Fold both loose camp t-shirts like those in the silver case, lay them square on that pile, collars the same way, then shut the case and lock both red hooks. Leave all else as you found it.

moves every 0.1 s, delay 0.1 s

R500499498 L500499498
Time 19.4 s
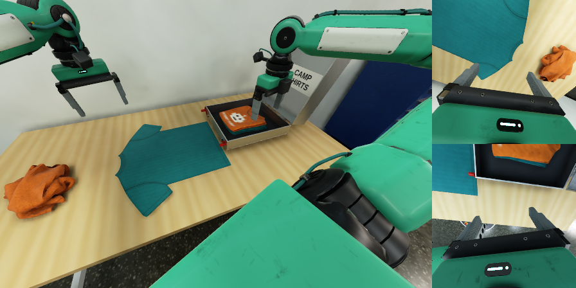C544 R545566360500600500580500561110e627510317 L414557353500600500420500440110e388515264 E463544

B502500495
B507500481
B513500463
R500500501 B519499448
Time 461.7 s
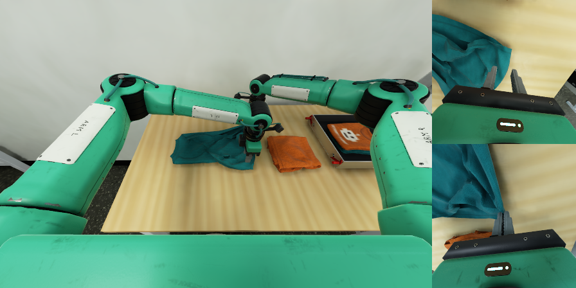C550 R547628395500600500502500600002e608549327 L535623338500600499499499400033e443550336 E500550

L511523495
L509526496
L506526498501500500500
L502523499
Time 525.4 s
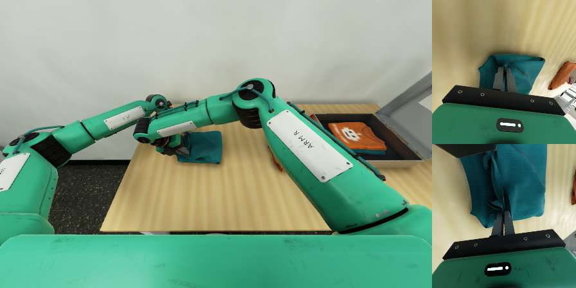C550 R468633349549586517586450503004e527550329 L468633382550586502586450502009e379578311 E500550

L501499499
hold
hold
hold
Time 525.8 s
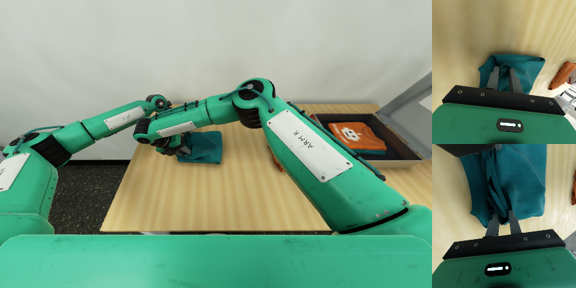C550 R468633349549585517586450503022e527550329 L468633382550586502586450502022e379578311 E500550

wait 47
R498495499500500502500 L498495499500500502500
R496490499500500504505 L495490498500499505504
R494485499499500507500 L493484498500499508500
R493482499499501510500 L492481499500500510503
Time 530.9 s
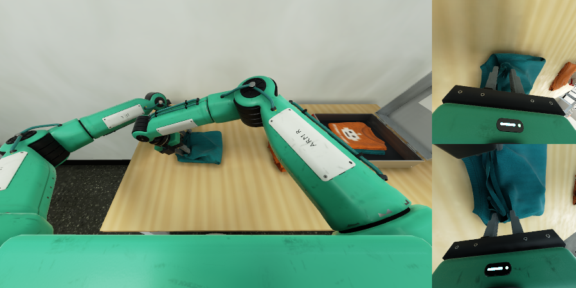C550 R467630349546587517588453503027e528549329 L466630382546589502589454503026e379576311 E500550

R493479499499502512500 L493477500500501512500
R494475498499502514506 L495474500499502514504
R501472498499502515500 L504472500499503515500
R511472497498503515503e541487509 L514471500499503516503
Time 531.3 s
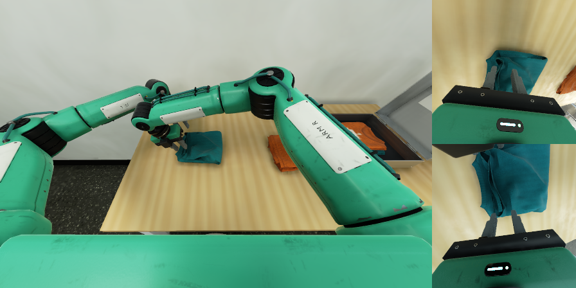C550 R464621349529595515596470501033e536544332 L463621382530596501596470502033e381568315 E500550

R522476497498503515500e550489509 L526476500499503515500
R530483497499503515500e557493507 L533482499498502515500
R535492497499502514500 L537491499498501514500
R537497497498500513500 L538496499498501513500
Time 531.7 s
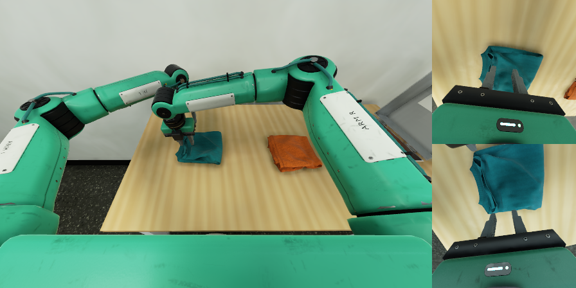C550 R473612348508599512600492498036e557539336 L474612383508600498600492499036e394559325 E500550

R538500497498500512500 L539499499499500513500
R540501497498500512500 L540501499499500512500
R539502497499500511500 L539502499499500510500
R538504498499500509500e554509487 L537503498500500509500
